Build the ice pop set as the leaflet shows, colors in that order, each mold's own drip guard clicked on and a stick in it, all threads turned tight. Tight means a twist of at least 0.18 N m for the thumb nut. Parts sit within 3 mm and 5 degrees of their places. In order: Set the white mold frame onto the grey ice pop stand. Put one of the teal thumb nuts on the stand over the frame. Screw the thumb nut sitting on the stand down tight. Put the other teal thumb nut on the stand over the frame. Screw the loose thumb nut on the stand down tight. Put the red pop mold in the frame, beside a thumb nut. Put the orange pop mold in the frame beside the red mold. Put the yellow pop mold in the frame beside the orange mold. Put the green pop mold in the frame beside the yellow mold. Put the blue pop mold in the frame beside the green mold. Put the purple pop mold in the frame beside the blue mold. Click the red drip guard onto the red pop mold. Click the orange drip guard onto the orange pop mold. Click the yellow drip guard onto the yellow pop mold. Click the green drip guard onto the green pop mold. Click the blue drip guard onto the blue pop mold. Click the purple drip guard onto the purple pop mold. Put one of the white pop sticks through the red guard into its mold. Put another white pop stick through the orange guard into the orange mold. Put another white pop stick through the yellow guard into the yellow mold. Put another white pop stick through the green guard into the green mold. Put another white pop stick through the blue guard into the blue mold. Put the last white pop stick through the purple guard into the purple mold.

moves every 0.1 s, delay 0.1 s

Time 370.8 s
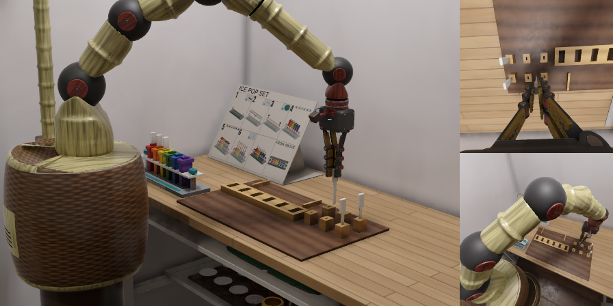C517 R569657730501600500439501579007e480525730

R454489534
R453490534
R452490535
R452491536
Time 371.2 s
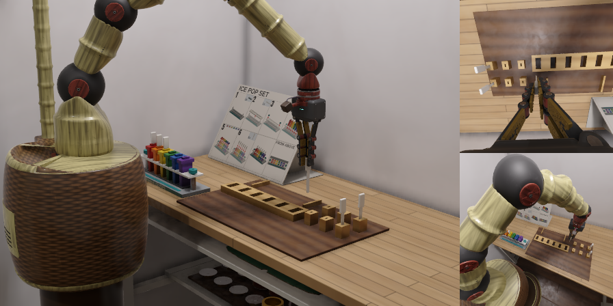C517 R551653744501600500439501579007e467514736

R452490536
R452490535500501501500
R452490535
R452491535
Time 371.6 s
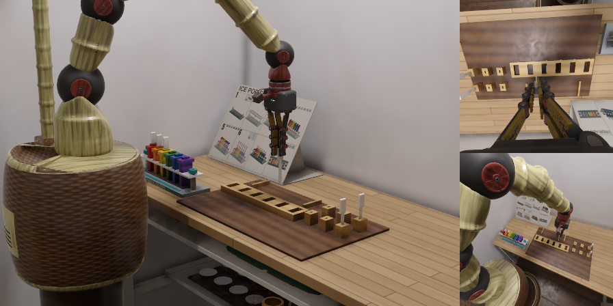C517 R532649758502600499440501580007e454507742

R452491535
R453490535
R453490535
R452491534
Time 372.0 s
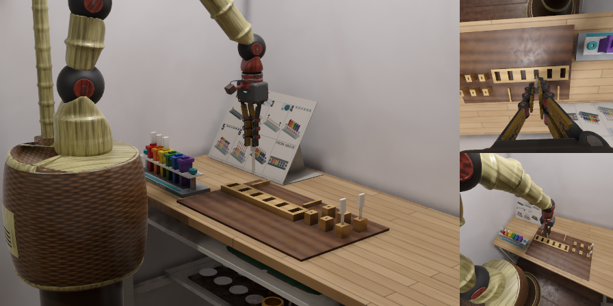C517 R513646772502600499440502580007e441501746

R452491534
R452491534501501501500
R453490535
R453490535
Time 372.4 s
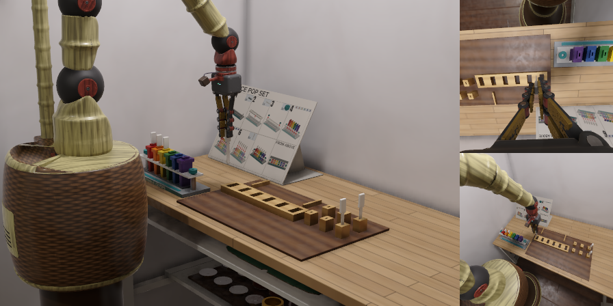C517 R493643787502600499440502580007e429497749

R453490535
R453490534
R454491534
R455491533
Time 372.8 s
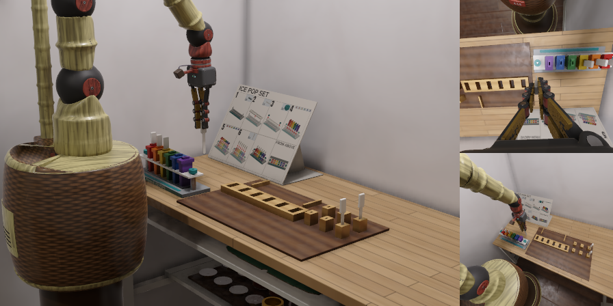C517 R474640801502600499440502580007e419495750

R458493530
R463495527
R470498522
R476500517
